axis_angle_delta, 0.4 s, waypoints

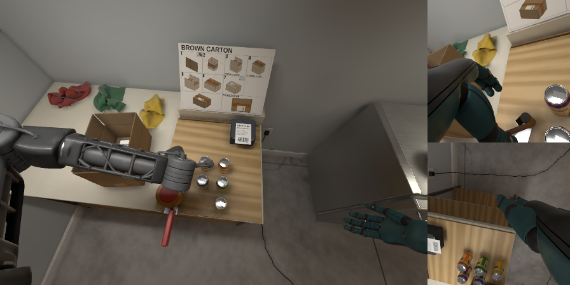R 349 -332 1128, 42 85 -31, -6 -32 -95, 30, tips 56 103 75, 27 143 97, 5 153 102, -18 145 97. L 423 160 999, -3 -4 -100, -80 -60 4, 74, tips 15 -2 125, 23 -91 126, 6 -91 126, -10 -41 66. Base. Head 10 62. Camera 223 11 1596, 46 8 -88, 17 -98 0

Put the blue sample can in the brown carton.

right position: 0.0 0.0 0.0; rotation: 0.90 0.08 -0.43 0.2; gripper: 2.9; thumb: 0.1 0.0 0.0; index: 0.0 0.0 0.0; middle: 0.0 0.0 0.0; ring: 0.0 0.1 0.0
left position: -1.4 -6.9 -6.1; rotation: 0.26 -0.23 0.94 7.3; gripper: 7.4; thumb: 0.0 0.0 0.0; index: 0.0 0.0 0.0; middle: 0.0 0.0 0.0; ring: 0.0 0.0 -0.1
base: 0.0 0.0 0.0
